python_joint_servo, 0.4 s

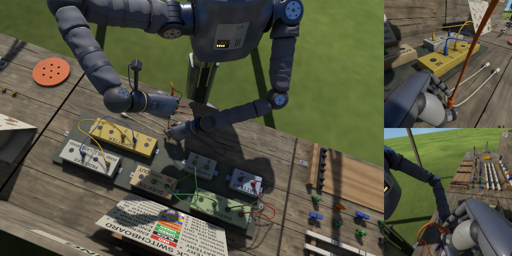R joints -17 113 10 112 -15 70 141, 337 -256 403, -58 34 -74, 50 87 0, 3, tips 12 33 124, 16 57 126, 6 46 62, -10 43 56, -22 42 51. L joints 51 -2 -104 76 79 -19 22, 278 -261 38, -54 -35 -76, -50 87 -5, 16, tips 15 -25 124, 15 -69 125, 7 -43 74, -10 -40 66, -22 -39 60. Torso joints 854. Base. Camera 765 -330 1081, -41 16 -90, 19 98 9
right.servo_j([-0.297, 1.979, 0.166, 1.955, -0.264, 1.226, 2.455])
right.gripper.move(0.003)
right.move_thumb(0.012, 0.033, 0.124)
right.move_index(0.016, 0.057, 0.126)
right.move_middle(0.006, 0.046, 0.062)
right.move_ring(-0.010, 0.043, 0.056)
right.move_little(-0.022, 0.042, 0.051)
left.servo_j([0.883, -0.033, -1.815, 1.327, 1.370, -0.337, 0.379])
left.gripper.move(0.016)
left.move_thumb(0.015, -0.025, 0.124)
left.move_index(0.015, -0.069, 0.125)
left.move_middle(0.007, -0.043, 0.074)
left.move_ring(-0.010, -0.040, 0.066)
left.move_little(-0.022, -0.039, 0.060)
torso.move(0.854)
base.move(0.000, 0.000, 0.000)

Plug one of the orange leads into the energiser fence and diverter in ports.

right.gripper.move(0.000)
right.move_thumb(0.015, 0.047, 0.120)
right.move_index(0.018, 0.044, 0.122)
right.move_ring(-0.011, 0.043, 0.056)
right.move_little(-0.022, 0.042, 0.050)
left.servo_j([0.884, -0.033, -1.815, 1.328, 1.370, -0.336, 0.380])
left.gripper.move(0.009)
left.move_thumb(0.015, -0.029, 0.124)
left.move_index(0.015, -0.063, 0.125)
left.move_ring(-0.010, -0.040, 0.065)
left.move_little(-0.021, -0.039, 0.060)
